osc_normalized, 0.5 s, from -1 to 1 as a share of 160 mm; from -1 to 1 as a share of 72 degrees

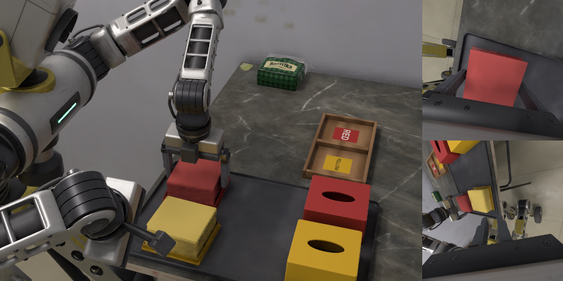R 333 -234 170, 2 62 -79, -3 -78 -62, 20. L 335 106 42, 0 14 -99, 100 -4 0, 110. Base. Camera 594 -834 756, -20 82 -54, 97 24 1

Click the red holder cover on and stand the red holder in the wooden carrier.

[0.000, 0.000, 0.000, 0.000, 0.000, 0.000, 0.64, 0.000, 0.000, 0.174, 0.000, 0.000, 0.000, -1.00, 0.000, 0.000, 0.000]
